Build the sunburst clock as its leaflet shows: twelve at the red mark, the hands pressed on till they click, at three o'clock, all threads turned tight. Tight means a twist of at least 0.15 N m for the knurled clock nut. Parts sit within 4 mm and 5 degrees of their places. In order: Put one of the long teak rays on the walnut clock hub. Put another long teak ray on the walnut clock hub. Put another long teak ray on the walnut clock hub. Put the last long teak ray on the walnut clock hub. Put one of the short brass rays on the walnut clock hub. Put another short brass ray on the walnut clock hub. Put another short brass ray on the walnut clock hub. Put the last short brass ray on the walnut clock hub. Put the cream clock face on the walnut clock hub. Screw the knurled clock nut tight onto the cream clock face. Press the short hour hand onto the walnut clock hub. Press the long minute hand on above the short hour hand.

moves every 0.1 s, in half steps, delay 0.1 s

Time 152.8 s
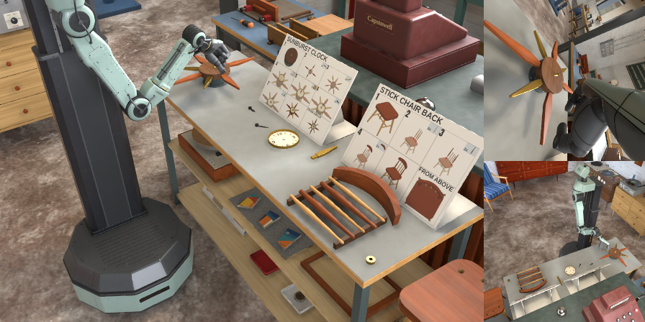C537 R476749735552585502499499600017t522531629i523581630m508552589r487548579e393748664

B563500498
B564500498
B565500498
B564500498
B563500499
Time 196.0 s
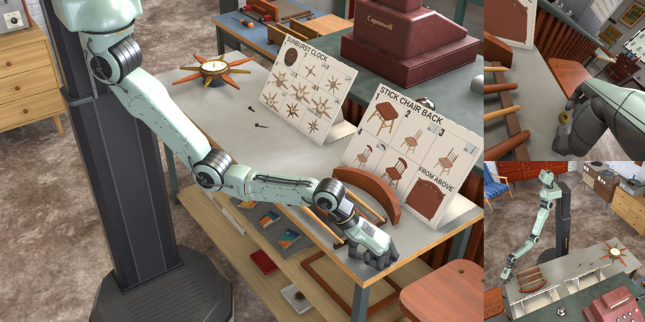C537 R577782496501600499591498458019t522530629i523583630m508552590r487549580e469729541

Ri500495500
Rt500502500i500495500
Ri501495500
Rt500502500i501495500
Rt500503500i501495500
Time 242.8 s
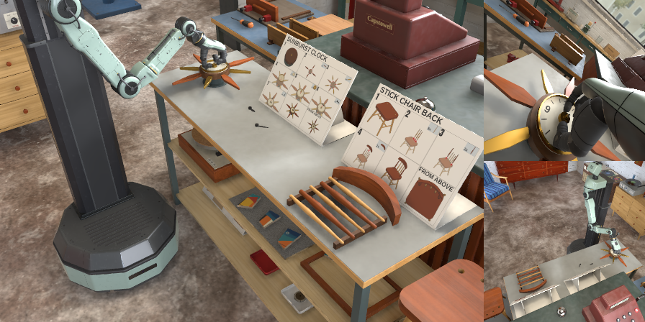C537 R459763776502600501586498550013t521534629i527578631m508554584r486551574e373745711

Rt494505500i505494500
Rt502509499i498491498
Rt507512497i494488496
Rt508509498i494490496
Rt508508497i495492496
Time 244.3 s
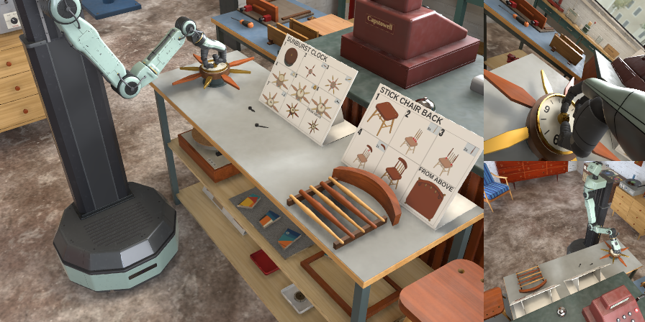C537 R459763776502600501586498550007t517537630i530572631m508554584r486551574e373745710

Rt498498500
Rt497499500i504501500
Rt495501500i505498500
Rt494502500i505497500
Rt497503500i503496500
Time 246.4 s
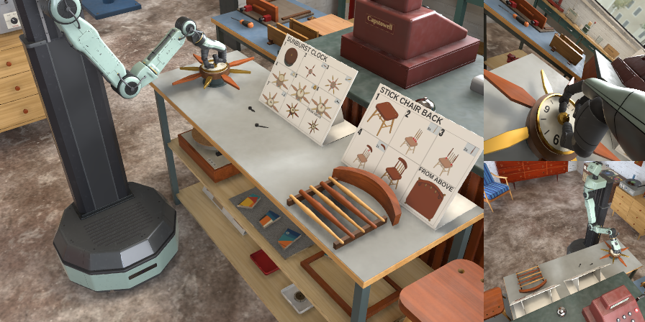C537 R459763776502600501586498550005t511538629i535570631m508554584r486551574e373745710

Rt503497500i498505500
Rt508497500i493505500
Rt511497500i490504500
Rt499500500i501500500
Rt501500500i499501500m500499502r500499501
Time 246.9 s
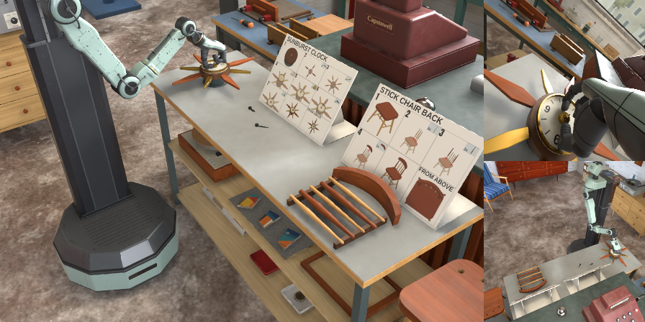C537 R459763776502600501586498550013t519534629i528577630m508554584r486551574e373745711

Rt504499500i496503500m500499505r500498505
Rm500499505
Rt505503500i495497500
Rt501505500
Rt500503500i499495500
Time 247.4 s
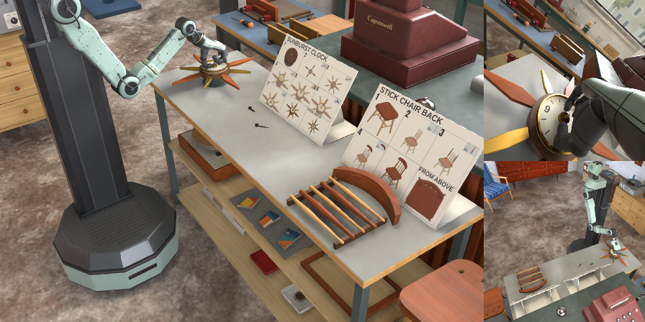C537 R459763776502600501586498550012t522534629i524578631m508552589r487549579e373745710

Rt500499499i500495500
Rt500499499i500499500
Rt500503498i500498498m500500499r500500499
Rt501507497i501496497m500500496r500500496
Rt501509497i501494497
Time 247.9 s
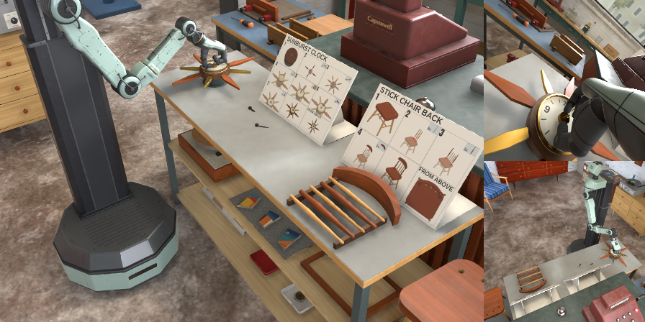C537 R459763776502600501586498550011t522534629i524574630m508552589r487549579e373745711

Rm500500496r500500496
Ri501493498m500500496r500500497
Rt501508497i501492497m500500496r500500497
Rm500500496r500501497
Rt501508497m500500496r500501497
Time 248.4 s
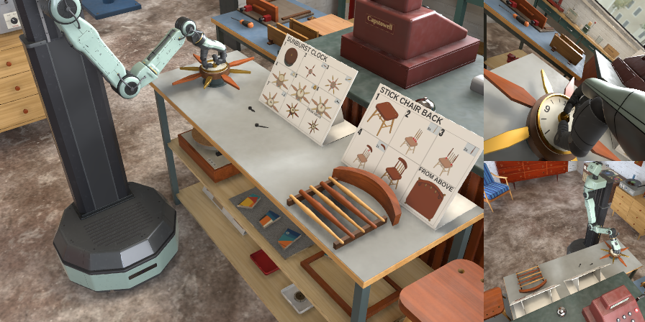C537 R459763776502600501586498550008t522536629i524574630m508553582r487549573e373745710

Rm500500496r500501497
hold
Rm500501497r500501497
hold
hold
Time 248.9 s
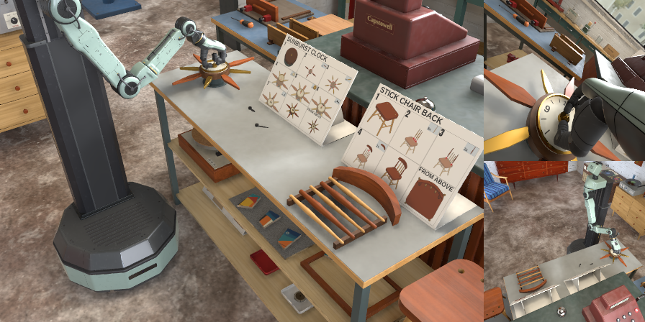C537 R459763776502600501586498550008t522536629i524574630m508553577r486550569e373745710

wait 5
Rt501507497i501494497m500500501r500500501
Rt500499500i500503500m500500502r500499502
Rt499497500i501505500m500500503r500499503
Rt495498500i505504500m500500504r500499503
Rt490500500i510500500r500500503
Rt487503500i513495500m500500503
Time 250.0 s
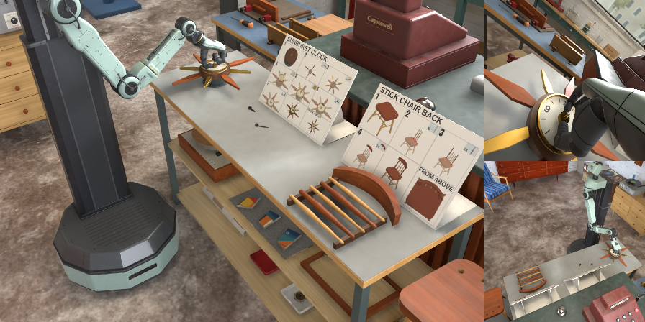C537 R459763776502600501586498550013t519533629i527578630m508553580r487550571e373745710

Rt489505500i509494500r500500502
Rt496507499i503493499m500500502
Rt503510498i496491497
Rt508512497i494489496r500500501
Rt509508498i494492497m500500501
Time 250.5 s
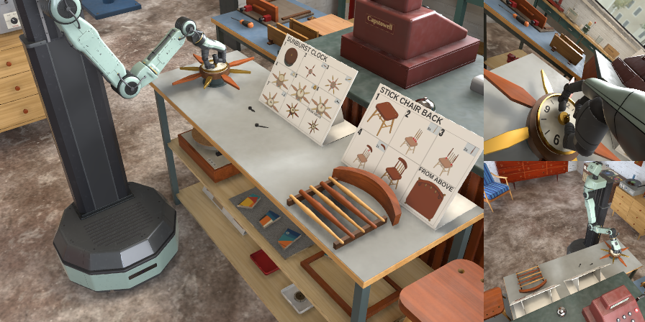C537 R459763776502600500586498550002t508540628i536569630m508553582r487550573e373745711

hold
Rt509507497r500500501
Rt509507496i494492495
Rt510508496
Rt510508495i494492494
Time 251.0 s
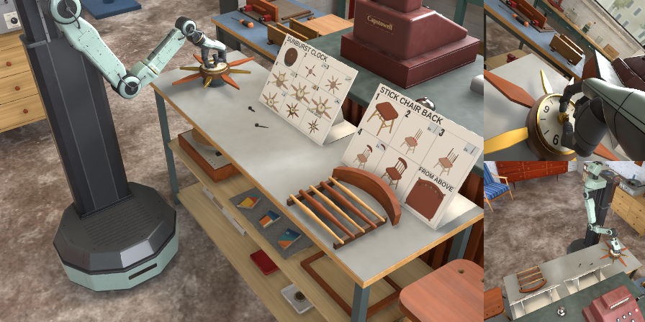C537 R459763776502600501586498550005t513538630i532571631m508553583r486550575e373745711

Rt510509495i495492495m500500501
Rt509510495
Rt507510495i497491495
Rt502499499i498501499
Rt501498499i499504499
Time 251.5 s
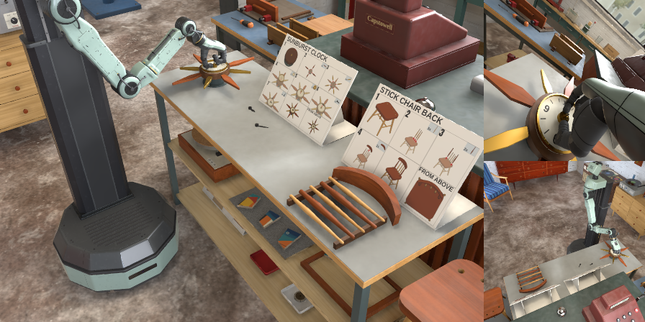C537 R459763776502600501586498550008t522536629i524573631m508553584r486550575e373745710

Rt500497500i500505500
Rt498498500i503503500
Rt492500500i508500500
R500500500t487502500i512497500
Rt487504500i511495500
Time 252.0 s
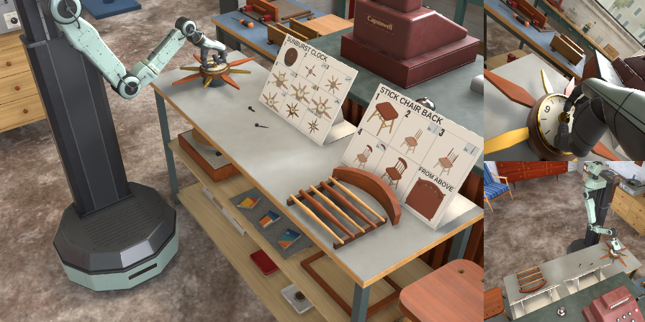C537 R459763776502600501586498550013t519533629i527578631m508553584r486550575e373745711

Rt493506500i506494500
Rt501509499i499491498
Rt507511497i494489496
Rt508511497i493489496
Rt509507498i495493497
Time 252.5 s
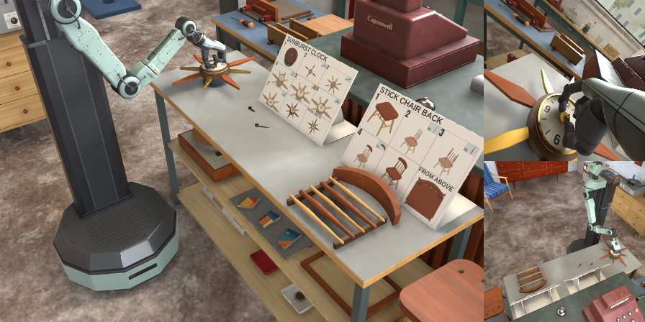C537 R459763776502600500586498550001t509541629i536569630m508553584r486550575e373745710

Rt509507497i495493496
Rt510507496i495493495
Rt510508496i495493495
Rt510508496i494493495
Rt510509495i494492495
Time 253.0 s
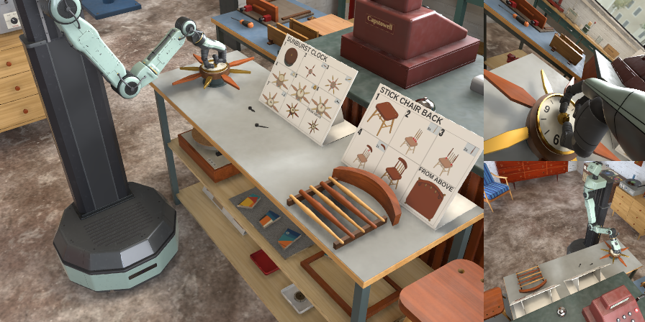C537 R459763776502600501586498550005t513538629i533571631m508553584r486550575e373745710

Rt510509495i495492495
Ri497491495
Ri499491495
Rt501499499i498502499
Rt501497499i500505499
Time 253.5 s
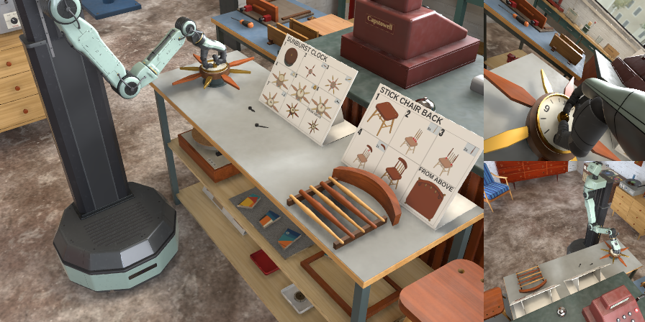C537 R459763776502600501586498550008t522536629i524573631m508553584r486550575e373745710

Rt499497500i501505500
Rt494499500i506502500
Rt489501500i511498500
Rt487504500i513495500
Rt490505500i508494500
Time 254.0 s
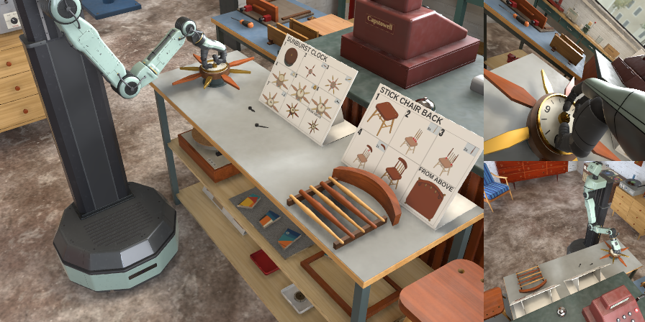C537 R459763776502600501586498550012t514534629i532577631m508553584r486550575e373745711

Rt498507499i502493499
Rt504510498i495490497
Rt508512497i493489496
R500500500t508508498
Rt509507497i495493496
